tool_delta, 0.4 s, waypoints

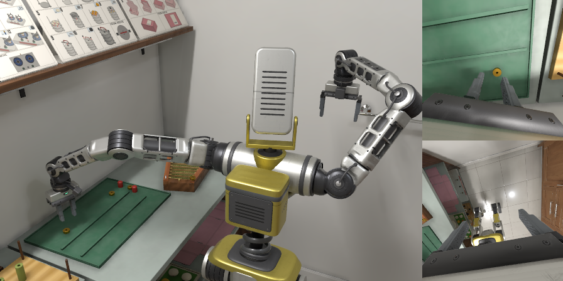R 462 526 1339, 0 100 0, 90 0 -44, 110. L -549 872 1219, 1 100 1, -71 1 -71, 38. Base. Camera 960, 0 42 91, 100 1 0

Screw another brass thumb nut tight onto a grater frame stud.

R500500500 L497515528499500493500 B500500500
